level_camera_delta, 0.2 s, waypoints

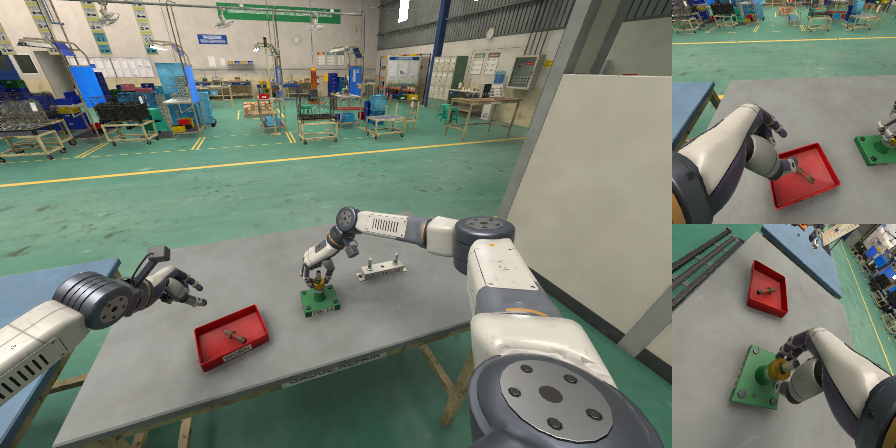R -53 555 582, 2 100 0, -99 2 -11, 26, tips 13 25 124, 26 67 125, 6 65 125, -10 42 56, -22 42 51. L -321 456 437, 48 82 31, 53 1 -85, 22, tips 15 -21 124, 15 -73 126, 6 -43 74, -10 -40 66, -22 -39 60. Base. Camera 644, 0 52 86, 100 0 0

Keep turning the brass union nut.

R502500498501596501485t509539482i495477491m499481492r500501499l500500500 L500500501500500500501t500500500i500500500m500500500r500500500l500500500 B500500500
